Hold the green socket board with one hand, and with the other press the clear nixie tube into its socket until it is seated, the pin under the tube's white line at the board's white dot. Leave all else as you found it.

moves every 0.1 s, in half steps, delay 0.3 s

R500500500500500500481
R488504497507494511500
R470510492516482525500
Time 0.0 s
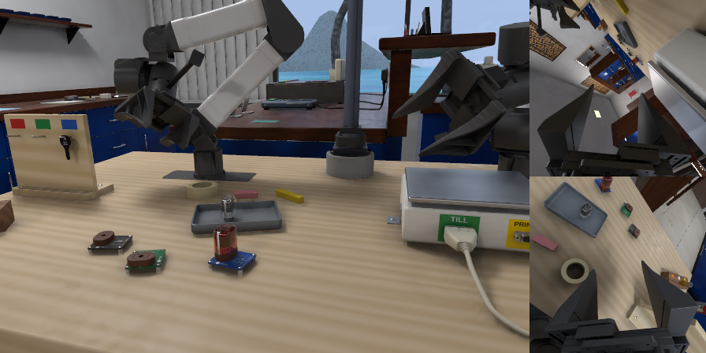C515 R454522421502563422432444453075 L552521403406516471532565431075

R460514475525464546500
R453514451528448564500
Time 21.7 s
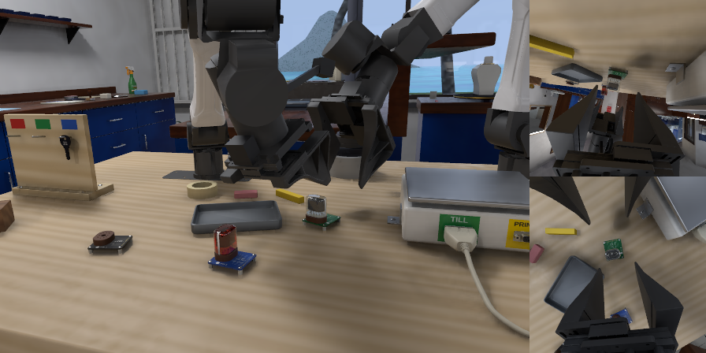C515 R512528381541588522571484432054 L527535401449566445575503434063

L508478499
hold
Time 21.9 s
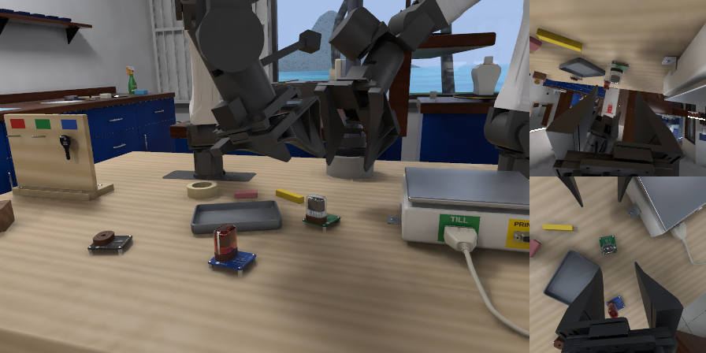C515 R511522380544588515570476433054 L528531403448565445575504434063

hold
hold
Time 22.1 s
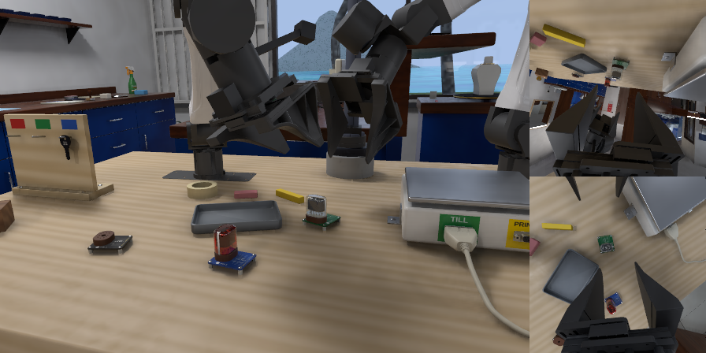C515 R511521379546588513570473434054 L529530404448565445575505434063

hold
hold
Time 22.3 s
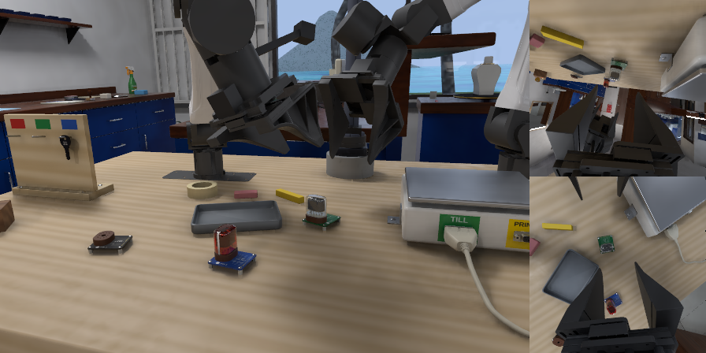C515 R511521379546588513570473434054 L530530404448565445575504434063

hold
hold
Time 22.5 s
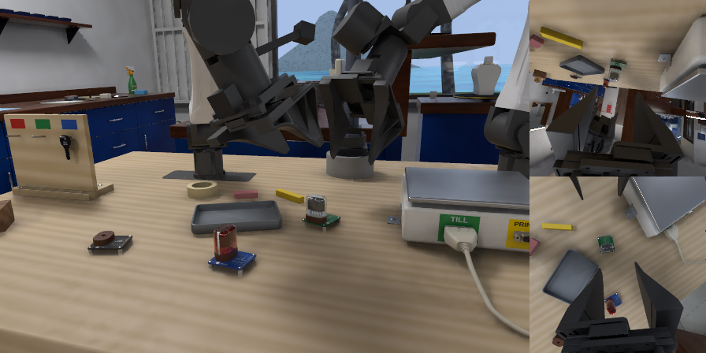C515 R511521380546588513570473434054 L530530404449566445575504435063

hold
hold
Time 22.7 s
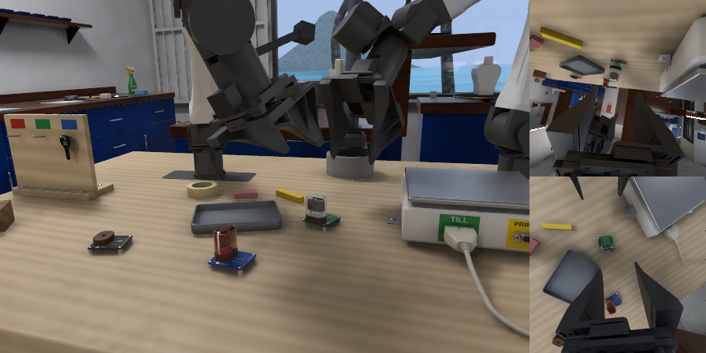C515 R511521380546588513570473434054 L530530404449566445576504435063

hold
hold
